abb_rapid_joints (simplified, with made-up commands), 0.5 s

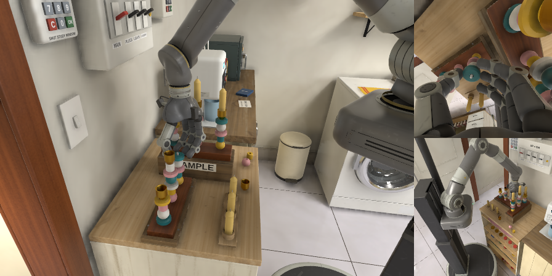R joints -50 46 -21 98 14 51 86, 506 327 142, -8 2 -100, 8 -100 -3, 35, tips 0 -55 176, 30 -4 167, 0 3 172, -30 -3 167. Torso joints 891. Base. Camera -44 728 564, 65 -59 -48, -66 -75 2
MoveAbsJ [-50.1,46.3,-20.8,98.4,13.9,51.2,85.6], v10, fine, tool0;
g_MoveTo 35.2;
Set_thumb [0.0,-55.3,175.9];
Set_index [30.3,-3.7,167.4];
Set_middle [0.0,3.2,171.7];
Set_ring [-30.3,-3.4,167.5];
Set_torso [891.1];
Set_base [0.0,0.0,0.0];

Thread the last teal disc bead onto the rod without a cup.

g_MoveTo 51.9;
Set_thumb [0.0,-68.0,175.0];
Set_index [30.3,-3.8,167.3];
Set_middle [0.0,8.2,174.7];
Set_ring [-30.3,-3.5,167.5];
